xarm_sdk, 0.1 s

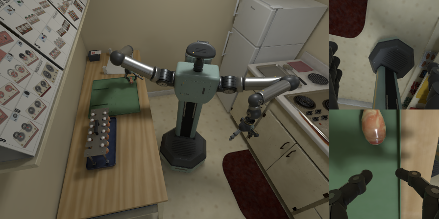R -161 -578 91, 0 4 -100, -34 94 4, 34, tips 0 -27 145, 23 102 129, 0 25 146, -23 100 131. L 353 339 132, 0 1 -100, 48 -88 -1, 126, tips 0 76 145, 23 -74 147, 0 -74 147, -23 -74 147. Base. Camera 1086 -79 1106, -67 -10 -74, -16 99 1
right.set_servo_cartesian([-160.7, -578.3, 90.9, 177.6, 0.6, -160.4])
right.set_gripper_position(228)
right.move_thumb(0.0, -26.8, 144.8)
right.move_index(23.0, 102.4, 129.0)
right.move_middle(0.0, 24.7, 146.4)
right.move_ring(-23.0, 100.3, 131.3)
left.set_servo_cartesian([352.6, 339.4, 132.3, -179.7, -0.1, 28.8])
left.set_gripper_position(850)
left.move_thumb(0.0, 75.7, 144.9)
left.move_index(23.0, -74.1, 146.5)
left.move_middle(0.0, -74.1, 146.5)
left.move_ring(-23.0, -74.1, 146.5)
base.move(0.0, 0.0, 0.0)

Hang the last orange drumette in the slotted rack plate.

right.set_servo_cartesian([-160.1, -578.1, 91.2, 177.6, 0.5, -160.4])
right.move_thumb(0.0, -27.3, 144.6)
right.move_index(23.0, 102.0, 129.6)
right.move_middle(0.0, 24.7, 146.3)
right.move_ring(-23.0, 102.6, 129.1)
left.set_servo_cartesian([353.3, 339.6, 131.9, -179.7, 0.0, 28.8])
base.move(-43.1, -18.3, -0.1)
